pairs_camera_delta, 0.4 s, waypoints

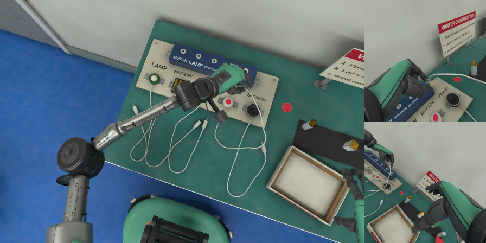R 372 173 675, 6 -16 99, 13 -98 -17, 96, tips 15 -12 123, 21 106 124, 4 106 125, -13 107 122, -28 104 102. L 188 -104 879, 53 15 83, -61 75 25, 0, tips 14 -38 124, 16 -58 126, 7 -45 63, -10 -42 56, -22 -42 51. Base. Camera 994, -1 -19 -98

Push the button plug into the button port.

R: position x=+0 y=+0 z=+0 index index_x=+0 index_y=+0 index_z=+0 ring ring_x=+0 ring_y=+0 ring_z=+0 | L: position x=+16 y=-60 z=+37 rotation rx=-20.8 ry=+3.6 rz=-21.2 grip=+1 thumb thumb_x=+4 thumb_y=-21 thumb_z=-9 index index_x=+5 index_y=+23 index_z=-10 middle middle_x=+0 middle_y=+0 middle_z=+0 ring ring_x=+0 ring_y=+0 ring_z=+0 little little_x=+1 little_y=+1 little_z=+0 | base forward=+0 left=+0 turn_left=+0.0
